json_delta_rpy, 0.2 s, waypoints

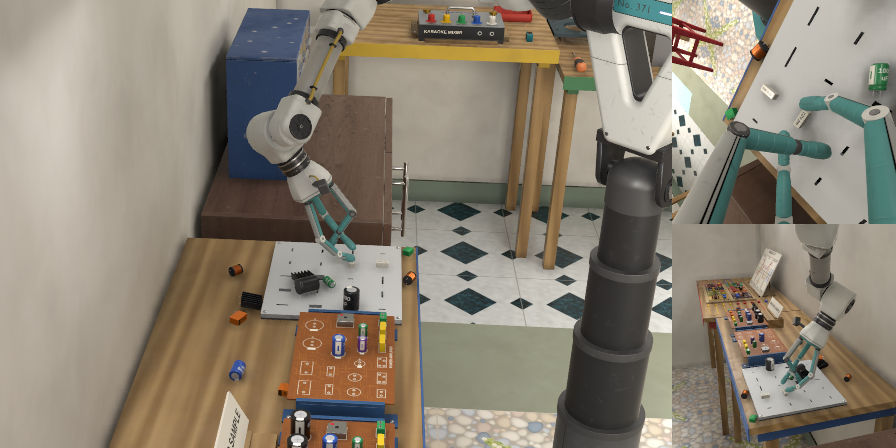R 206 -476 42, -40 41 -82, 58 -58 -57, 52, tips 0 46 164, 23 13 200, -23 13 200. Base. Camera 1498 844 1033, -61 -65 -45, -74 67 2

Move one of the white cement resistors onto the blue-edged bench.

{"arm": {"position": {"x": 1.2, "y": -0.1, "z": -11.4}, "thumb": {"thumb_x": 0.0, "thumb_y": -0.1, "thumb_z": -0.8}, "index": {"index_x": -0.2, "index_y": 0.6, "index_z": -0.1}, "middle": {"middle_x": 0.2, "middle_y": 0.6, "middle_z": -0.1}}, "base": {"forward": 0.1, "left": -0.1, "turn_left": 0.0}}
